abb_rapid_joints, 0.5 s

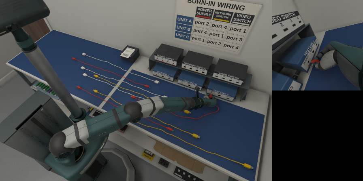R joints -54 79 41 -2 78, 547 725 887, -10 86 -50, 99 3 -14, 2, tips 15 34 125, 16 57 126, 7 45 63. Torso joints 632. Base. Camera 542 -30 1819, -38 49 -78, 85 51 -10
MoveAbsJ [-53.7,79.1,41.4,-1.6,77.9], vmax, fine, tool0;
g_MoveTo 1.8;
Set_thumb [15.3,34.3,124.9];
Set_index [16.3,57.4,126.4];
Set_middle [6.8,44.8,62.7];
Set_torso [632.0];
Set_base [0.0,0.0,0.0];

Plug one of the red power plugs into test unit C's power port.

MoveAbsJ [-54.0,80.4,39.5,-3.2,75.5], vmax, fine, tool0;
g_MoveTo 0.0;
Set_thumb [15.9,44.1,122.2];
Set_index [17.8,46.9,123.0];
Set_middle [6.8,44.8,63.1];
Set_base [-0.1,0.0,0.0];
